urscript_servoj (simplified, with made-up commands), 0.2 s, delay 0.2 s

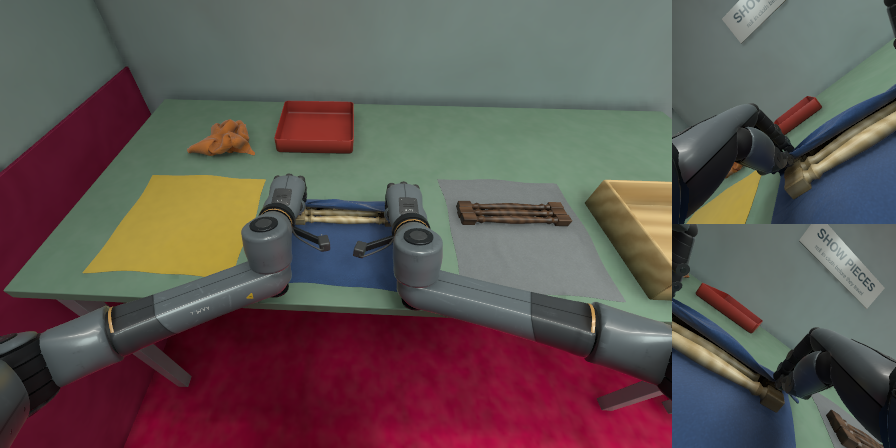R joints 33 52 -66 111 -24 -66 96, 609 -121 42, 57 -3 -82, 82 -6 57, 0, tips 15 39 124, 24 49 124, 6 50 125, -13 48 121. L joints 30 43 -59 106 -25 -57 87, 629 82 45, 57 -4 -82, -82 4 -57, 0, tips 16 -39 124, 24 -53 125, 6 -52 125, -13 -48 121. Torso joints 584. Base. Head 0 49. Camera 128 0 537, 66 0 -75, 0 -100 0
right: servoj([0.5814, 0.8994, -1.1521, 1.9376, -0.4237, -1.1507, 1.6824])
right: rq_move(255)
right: set_thumb([0.015, 0.039, 0.124])
right: set_index([0.024, 0.049, 0.124])
right: set_middle([0.006, 0.050, 0.125])
right: set_ring([-0.013, 0.048, 0.121])
left: servoj([0.5274, 0.7540, -1.0285, 1.8447, -0.4326, -0.9965, 1.5104])
left: rq_move(255)
left: set_thumb([0.016, -0.039, 0.124])
left: set_index([0.024, -0.053, 0.125])
left: set_middle([0.006, -0.052, 0.125])
left: set_ring([-0.013, -0.048, 0.121])
set_torso([0.584])
set_base([0.000, 0.000, 0.0000])
set_head([0.0018, 0.8493])

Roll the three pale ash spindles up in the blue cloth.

right: servoj([0.5990, 0.9078, -1.1630, 1.9418, -0.4113, -1.1559, 1.6884])
right: rq_move(235)
right: set_thumb([0.017, 0.030, 0.123])
right: set_index([0.025, 0.064, 0.125])
right: set_middle([0.006, 0.063, 0.125])
right: set_ring([-0.014, 0.063, 0.122])
left: servoj([0.5314, 0.7542, -1.0265, 1.8453, -0.4259, -0.9974, 1.5060])
left: rq_move(216)
left: set_thumb([0.017, -0.030, 0.124])
left: set_index([0.025, -0.066, 0.127])
left: set_middle([0.006, -0.065, 0.125])
left: set_ring([-0.014, -0.063, 0.122])
set_base([0.000, 0.000, 0.0001])
set_head([0.0029, 0.8482])
